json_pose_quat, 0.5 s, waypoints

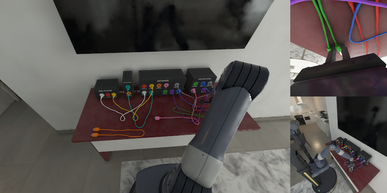R 415 -376 15, -14 -35 -93, 93 -36 0, 21. Base. Head -6 46. Camera 21 145 676, 69 -7 -72, -10 -100 0
{"arm": {"position": [0.415, -0.376, 0.015], "rotation": [0.107, 0.810, 0.555, -0.156], "gripper": 0.021}, "base": [0.000, 0.000, 0.000], "head": [-0.100, 0.798]}

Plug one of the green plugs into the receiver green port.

{"arm": {"position": [0.416, -0.376, 0.023], "gripper": 0.000}}
